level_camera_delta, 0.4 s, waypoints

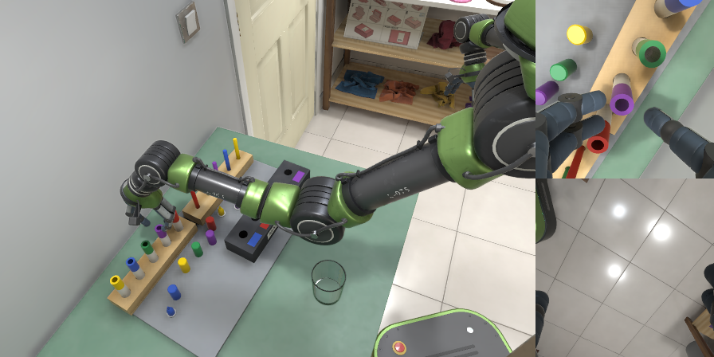R 565 853 1002, 0 100 0, -21 0 98, 126, tips 0 -75 146, 12 74 147, -12 74 147. L -343 796 550, -2 100 0, -99 -2 11, 32, tips 0 25 145, 12 -24 147, -12 -24 147. Base. Camera 935, -6 76 65, 100 8 0

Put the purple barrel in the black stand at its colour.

R500500500500500500500 L499521499501501500500t500500500i500500500m500500500 B500500500
